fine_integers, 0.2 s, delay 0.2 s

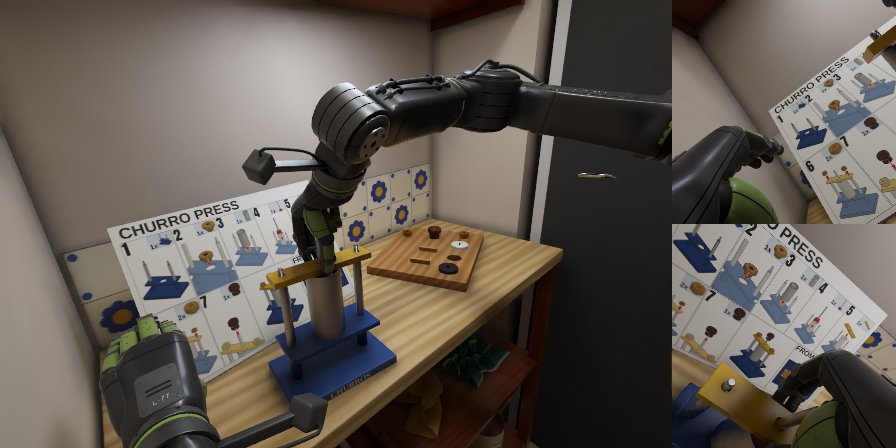R 477 100 203, -1 -5 -100, 96 -26 0, 32, tips 16 22 125, 23 69 126, 6 69 125, -10 43 56, -22 42 51. L 511 319 131, 76 -14 -64, -63 11 -77, 96, tips 15 12 123, 21 -106 124, 4 -106 125, -13 -107 122, -28 -104 102. Base. Camera 143 383 407, 68 -66 -32, -72 -69 -9
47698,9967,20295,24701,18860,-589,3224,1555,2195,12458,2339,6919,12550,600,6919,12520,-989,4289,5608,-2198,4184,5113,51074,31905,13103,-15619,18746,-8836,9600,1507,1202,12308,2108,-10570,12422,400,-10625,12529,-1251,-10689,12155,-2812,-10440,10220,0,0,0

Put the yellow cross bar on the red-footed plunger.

47376,8433,23895,24706,18858,-583,5973,1551,855,12463,2335,8423,12556,601,8380,12525,-989,4139,6008,-2148,4034,5363,51062,31905,13120,-15614,18745,-8828,9600,1507,1201,12308,2108,-10566,12423,400,-10619,12530,-1252,-10691,12154,-2812,-10437,10222,-1,-8,1
